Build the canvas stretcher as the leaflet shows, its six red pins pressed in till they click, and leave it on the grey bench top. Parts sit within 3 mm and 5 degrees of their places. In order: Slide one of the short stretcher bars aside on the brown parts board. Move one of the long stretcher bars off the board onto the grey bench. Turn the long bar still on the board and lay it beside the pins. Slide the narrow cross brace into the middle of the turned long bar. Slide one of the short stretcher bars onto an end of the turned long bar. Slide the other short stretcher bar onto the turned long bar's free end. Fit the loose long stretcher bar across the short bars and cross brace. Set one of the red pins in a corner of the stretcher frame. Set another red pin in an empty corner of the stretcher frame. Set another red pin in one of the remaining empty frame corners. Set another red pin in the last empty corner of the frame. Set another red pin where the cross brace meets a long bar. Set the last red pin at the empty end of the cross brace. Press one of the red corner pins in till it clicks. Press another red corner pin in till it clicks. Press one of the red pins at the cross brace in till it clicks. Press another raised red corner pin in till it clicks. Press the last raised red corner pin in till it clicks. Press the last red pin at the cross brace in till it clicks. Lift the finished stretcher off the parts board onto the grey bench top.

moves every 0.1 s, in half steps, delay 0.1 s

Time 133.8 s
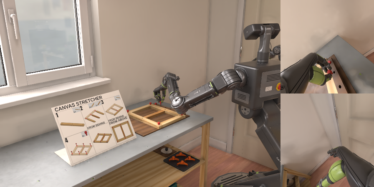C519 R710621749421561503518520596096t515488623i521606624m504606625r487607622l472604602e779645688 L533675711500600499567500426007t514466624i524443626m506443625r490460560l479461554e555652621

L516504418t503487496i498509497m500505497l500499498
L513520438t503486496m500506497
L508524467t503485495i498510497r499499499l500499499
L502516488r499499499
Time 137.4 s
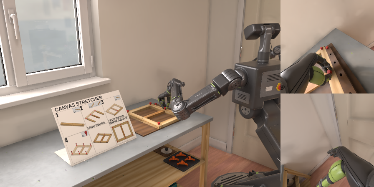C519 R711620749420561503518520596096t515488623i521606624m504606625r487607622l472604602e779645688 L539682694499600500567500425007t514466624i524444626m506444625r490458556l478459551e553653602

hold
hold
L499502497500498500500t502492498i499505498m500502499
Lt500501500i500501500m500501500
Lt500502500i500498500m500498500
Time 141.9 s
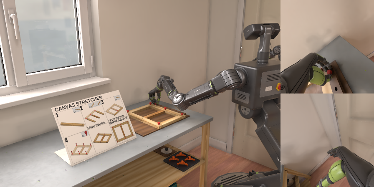C519 R710620749421561503518520596096t515488623i521606624m504606625r487607622l472604602e779645688 L524683723500600499567499425011t515467625i524441626m507441626r490460566l479461560e558651632

Lt500498499i500502500m500502499
Lt500492498i499502499m499504498l500500499
Lt501486496i499503498m499506497r500500497l500500497
L499492497i499504498
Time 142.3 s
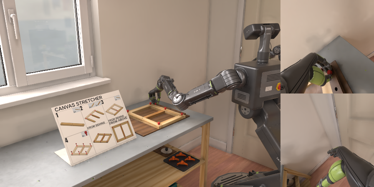C519 R710621749421561503518520596096t515488623i521606624m504606625r487607622l472604602e779645688 L524683723500600499567499425009t515466624i524442626m506443626r490460565l479461559e558651632

L499482497i499505498r500500497l501500497
L501470498t501490497r500500497l501499498
L500466496l501499498
L494470487r500500497l500500498
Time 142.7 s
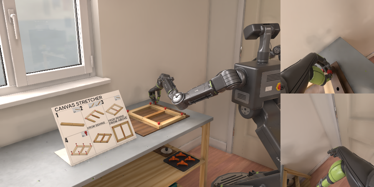C519 R710620749421561503518520596096t515488623i521606624m504606625r487607622l472604602e779645688 L524679723500600499567499425008t515466624i524442625m506443625r490460562l479460556e558650633

L488476476r500500497l500500498
L477478448
L463476417t500490497r500499497l500499498
L452484394
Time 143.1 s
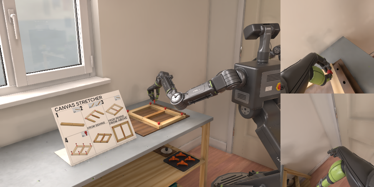C519 R710621749420561503518520596096t515488623i521606624m504606625r487607622l472604602e779645688 L520673712500600499567500425008t515466624i524442625m506443625r490460558l479460553e553648623

L447492386e468484392
L446496383t500488496i499507498m500506497r500499499l500499499
L446498383l500499499
L448500384r499499499
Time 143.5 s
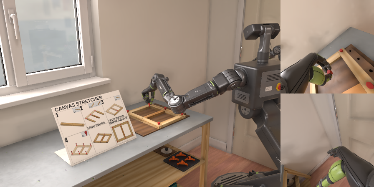C519 R710620749421561503518520596096t515488623i521606624m504606625r487607622l472604602e779645688 L510672690499600500567500425008t515466624i524442625m506443625r490459557l478459552e549645605

L448502384r499499499
L451506392
L457510405e508462422
L467516428e515496450
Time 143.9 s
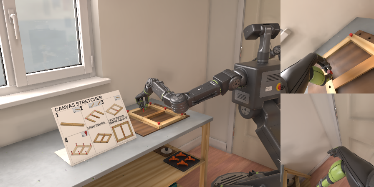C519 R710620749420561503518520596096t515488623i521606624m504606625r487607622l472604602e779645688 L499673666499600500566501425007t515466624i524443625m506443625r490458556l478458551e547635582

L477524448e516514470
L487524472t501487496r500499500
L495514490
L501506498
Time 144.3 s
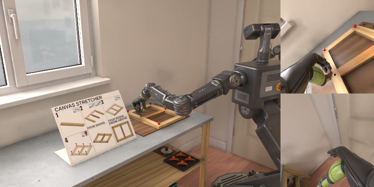C519 R710620749421561503518520596096t515488623i521606624m504606625r487607622l472604602e779645688 L495677657499600500566500425007t515466624i524443625m506443625r490458556l478458551e550636574

hold
hold
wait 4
L501500503
hold
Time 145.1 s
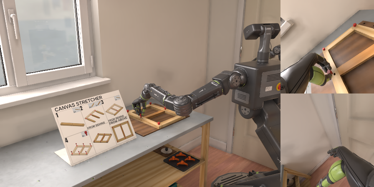C519 R710620749421561503518520596096t515488623i521606624m504606625r487607622l472604602e779645688 L495678657499600499566500425007t515466624i524443625m506443625r490457556l478458551e550636574

L502498501
hold
hold
hold
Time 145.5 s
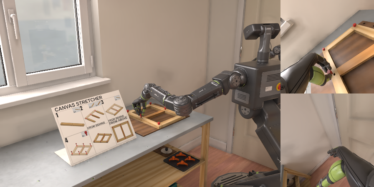C519 R710620749421561503518520596096t515488623i521606624m504606625r487607622l472604602e779645688 L495678657499600499566500425007t515466624i524443625m506443625r490457556l478458551e550636574

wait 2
L506498500t502487496i498507497m500506498
L511498500
L511498500
L508498501t501489497i498506498m500505498
L504500500t501490497
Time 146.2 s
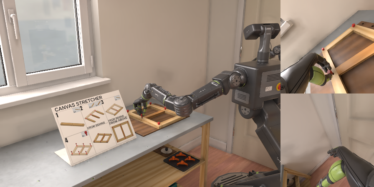C519 R710620749421561503518520596096t515488623i521606624m504606625r487607622l472604602e779645688 L497678657499600499566500425008t515466624i524443625m506443626r490457556l478458551e551636574

L503502499i499506498
L500504500
L499506502
L500506500
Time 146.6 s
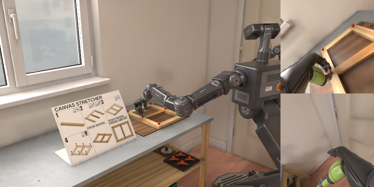C519 R710620749421561503518520596096t515488623i521606624m504606625r487607622l472604602e779645688 L497678657499600499566500425008t515466624i524443625m507443626r490457556l478458551e551637573

L502506501
L502504501
hold
Lt501488497
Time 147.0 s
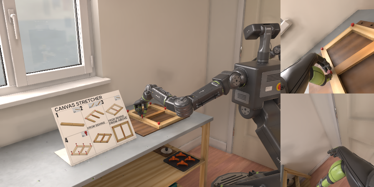C519 R710620749421561503518520596096t515488623i521606624m504606625r487607622l472604602e779645688 L497680657499600500566500425008t515466624i524443625m507443626r490457556l478458551e551637573

L500502500t501486496i498507498m499506498
Lt501485495i498508497m499506497
L500508500
L500514500m500507497
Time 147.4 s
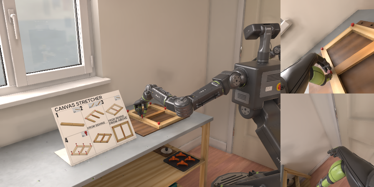C519 R710620749421561503518520596096t515488623i521606624m504606625r487607622l472604602e779645688 L497680657499600500566500425008t515466624i523443625m506443626r490457556l478458551e551637573

L500518500
L501520498
hold
hold
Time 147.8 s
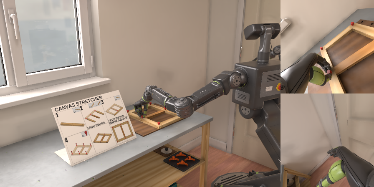C519 R710620748420561503518520596096t515488623i521606624m504606625r487607622l472604602e779645688 L497681657499600500566501425007t515466624i523443625m507444625r490457556l478458551e552638574

L502506501
L502502501
hold
L500502500
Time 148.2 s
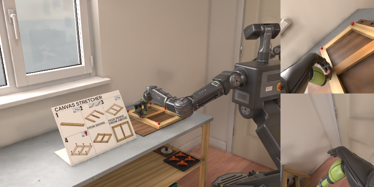C519 R710620748421561503518520596096t515488623i521606624m504606625r487607622l472604602e779645688 L497681657499600499566500425007t515466624i523443625m507443625r490457556l478458551e552638574

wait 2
Lt500493498i499504499m500503499
L502502501500498500500t500499500i500500501m500501500
Lt500502500i500498500m500498500
L502502501500502500500t500504500i500496500m500496500
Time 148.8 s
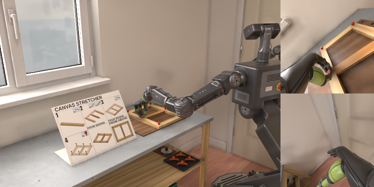C519 R710620749421561503518520596096t515488623i521606624m504606625r487607622l472604602e779645688 L497681657499600500567501426009t515467625i524442626m507443626r490457556l478458551e552638574

L500502500t500508499i500491499m500489499r500501502l500501501
Lt500508500i500490500m500488500r500501504l500500503
Lt500504500i500494500m500493500l500501504
L502496501r500501506l501503504
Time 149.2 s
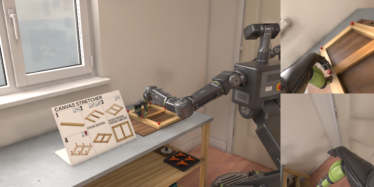C519 R710620749421561503518520596096t515488623i521606624m504606625r487607622l472604602e779645688 L497682657499600499566500425027t515475624i524433625m507432625r490458559l478459553e552638573

L502486501t500499500m500501500l501502505
L500476500r500501505
L500472500r500500502
L500474500r500500502l500500502
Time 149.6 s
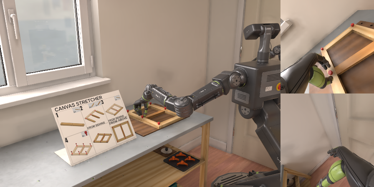C519 R710620749421561503518520596096t515488623i521606624m504606625r487607622l472604602e779645688 L497678657499600500566500425027t515474624i524432625m507432625r490460565l479461558e551637573

L500482500
hold
hold
hold
L487498518t500495500i500505500m500505500
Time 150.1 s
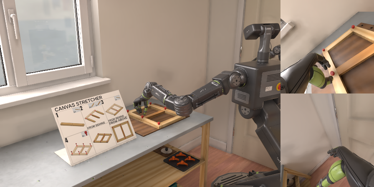C519 R710620749421561503518520596096t515488623i521606624m504606625r487607622l472604602e779645688 L497676657499600500566500425027t515474624i524432625m507432625r490459566l478461560e551636573

L469496537502500501500
L455492551503500503500i500505500m500505500
L450494558503500503500t500496500i500505500m500505500e494542583
L449494562505500504500t500496500i500505500m500505500e502556601
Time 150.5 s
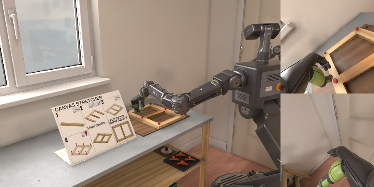C519 R710620749421561503518520596096t515488623i521606624m504606625r487607622l472604602e779645688 L492675663498600500566501425018t515470624i524437625m507437625r490459566l478461560e548636581

L443498571505500504500i500505500m500505500e502538614
L433502581504500506500t500496500i500506500m500506500
L440504574504500506500t500496500i500505500m500506500
L457504550t500496500i500506500m500506500
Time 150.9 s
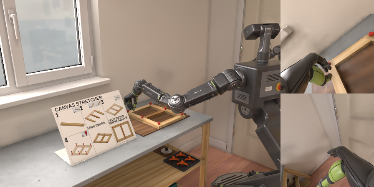C519 R710620749421561503518520596096t515488623i521606624m504606625r487607622l472604602e779645688 L479676678497600503566504425008t515466624i524443626m507443626r490459566l478461560e547643606

L478502524t500496500i500505500m500505500
L493500508t500496500
L498498499t500496500
Lt500498500
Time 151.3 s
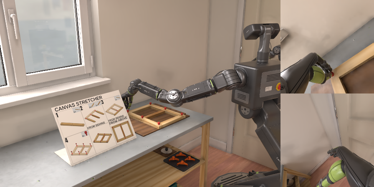C519 R710620749421561503518520596096t515488623i521606624m504606625r487607622l472604602e779645688 L473677685496600504566506425000t515461624i524449626m507449626r490459566l478461560e547639617

Lt500495498i499503498m499503498r500500499l501500499
L501498498502500501500t500492497i499504498m499504497r500500498l501500498
Lt501488495i498506497m499506496r500500497l501500497
Lt500496499i500502499m500502499r500500497
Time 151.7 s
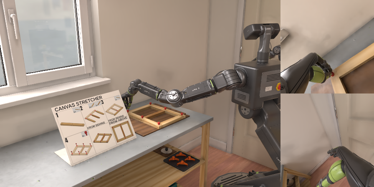C519 R710620749421561503518520596096t515488623i521606624m504606625r487607622l472604602e779645688 L473677685495600505566507425000t515458624i524450625m506451625r490459564l479461558e547640617

Lm500501500r500500497l501500497
Lt500498500r500500497
Li499502500r500499498l500499498
L501496498
Lt500497499
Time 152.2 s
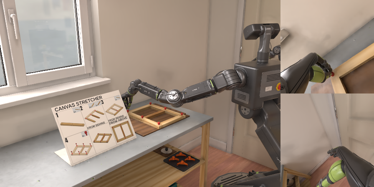C519 R710620749421561503518520596096t515488623i521606624m504606625r487607622l472604602e779645688 L472677685495600505566507425000t515459624i524450625m506450625r490459561l479461555e547640617

hold
Lr500500501l500500501
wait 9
L501504498
L501514498
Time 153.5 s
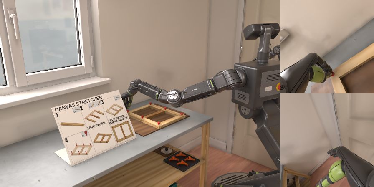C519 R710620749421561503518520596096t515488623i521606624m504606625r487607622l472604602e779645688 L472677685495600505566507425000t515459624i524450626m506450625r490459561l478460556e547640617

L501522496
L501526496
L503530497498500499500t501494498i499505498m500504499
L505536498t501491497i499506498m500506498r500500499l500500499
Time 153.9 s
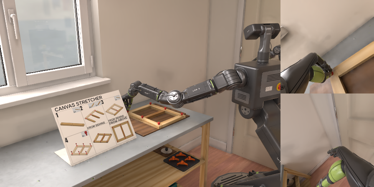C519 R711620749420561503518520596096t515488623i521606624m504606625r487607622l472604602e779645688 L472680684494600506566508426000t515460624i523450625m506451624r490459561l478460556e548641616

L503536499t501490496i499506497r500499498
Lt502489496i498506498l500499498
L502530501t501488496i498506498m499505499r500499498l501499498
L503524499t502486495m499505498r500499497l501499498
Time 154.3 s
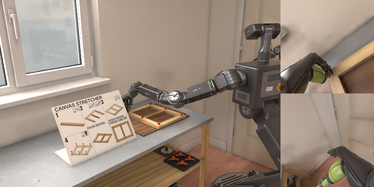C519 R711620748420560503518520596096t515488623i521606624m504606625r487607622l472604602e779645688 L473680684494600506566509426000t515460624i524452625m507453624r490458560l478459554e548641617

L503518499i498507497l500499498
L503510499
Lr499500498
Lt501489496i498501499m500501498l500500499
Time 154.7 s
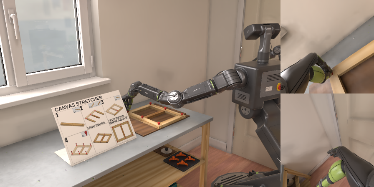C519 R710620749421561503518520596096t515488623i521606624m504606625r487607622l472604602e779645688 L473680684494600505566507425000t515460624i524455624m506453624r490457557l478458552e548641616

Lt502486495i498504498m499505498
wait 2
L501516498
L501522498r500499500
L501528498
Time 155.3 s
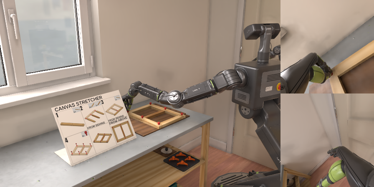C519 R711620749420561503518520596096t515488623i521606624m504606625r487607622l472604602e779645688 L473680685494600505566508425000t514460624i523455624m505454624r490458556l478458551e548641616

L501534498
L501536498
hold
L501530498
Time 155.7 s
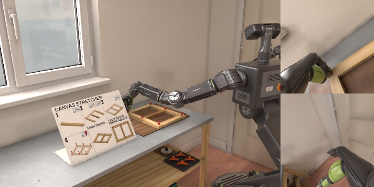C519 R711620748420560503518520596096t515488623i521606624m504606625r487607622l472604602e779645688 L473680685494600506566509426000t514460624i523455624m505454624r490457556l478458551e548641617

L501524498
L501516498
L501510498
hold
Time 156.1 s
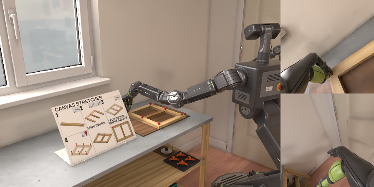C519 R710620749420561503518520596096t515488623i521606624m504606625r487607622l472604602e779645688 L473680685494600505566508425000t514460624i523455624m505454624r490457556l478458551e548641617

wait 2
L501504498
L501498498
L501490498t502489496i499500499m500501498
L499480497i499500500r500500501l501500501
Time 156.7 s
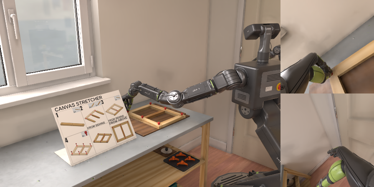C519 R710620749421561503518520596096t515488623i521606624m504606625r487607622l472604602e779645688 L473680685495600505566507425000t514460624i523455624m505454624r490457556l478458551e548641617

L498478499
L500482500t502486495i499503498m500504498
Lr500500499
Ll500500499
